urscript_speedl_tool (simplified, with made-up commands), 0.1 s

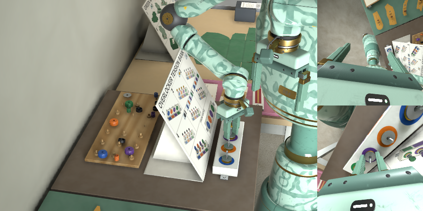R 241 1032 1475, 0 100 0, -76 0 -65, 31. L 264 613 1025, 0 100 0, -66 0 75, 110. Base. Camera 1080, 0 53 85, 100 1 0

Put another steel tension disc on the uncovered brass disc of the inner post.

right: speedl(in_tool([0.000, 0.000, 0.000, 0.00, 0.00, 0.00]), a=5)
right: rq_move(203)
left: speedl(in_tool([0.000, 0.000, 0.000, 0.00, 0.00, 0.00]), a=5)
left: rq_move(0)
set_base([0.000, 0.000, 0.00])
